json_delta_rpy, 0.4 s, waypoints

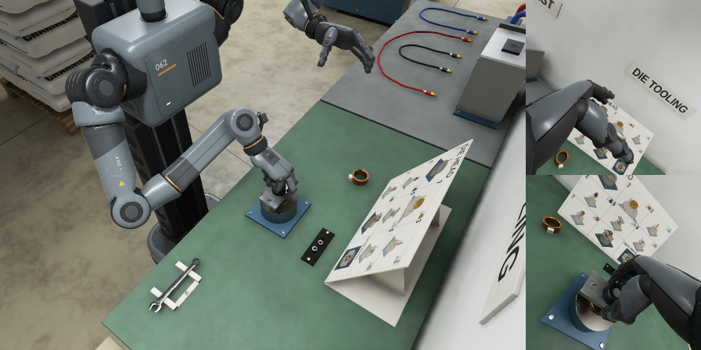R 437 4 109, 4 -4 -100, 100 6 4, 45, tips 16 14 124, 26 75 124, 6 77 125, -14 43 57. L 468 229 405, 61 -75 -27, -78 -62 -3, 96, tips 17 13 122, 29 -106 123, 6 -107 125, -18 -107 121. Base. Camera 831 -518 918, -43 49 -76, 78 63 -3

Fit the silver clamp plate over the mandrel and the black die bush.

{"right": {"position": {"x": 0.0, "y": 0.0, "z": -4.0}, "rotation": {"roll": 0.1, "pitch": 0.3, "yaw": 0.1}, "grip": 0.32, "thumb": {"thumb_x": 3.4, "thumb_y": 23.8, "thumb_z": -4.2}, "index": {"index_x": -0.6, "index_y": -6.4, "index_z": -0.8}, "middle": {"middle_x": 0.0, "middle_y": -14.0, "middle_z": -5.0}, "ring": {"ring_x": 0.1, "ring_y": -0.4, "ring_z": 0.0}}, "left": {"position": {"x": -0.5, "y": -0.2, "z": 0.2}}, "base": {"forward": -0.3, "left": 0.0, "turn_left": 0.0}}
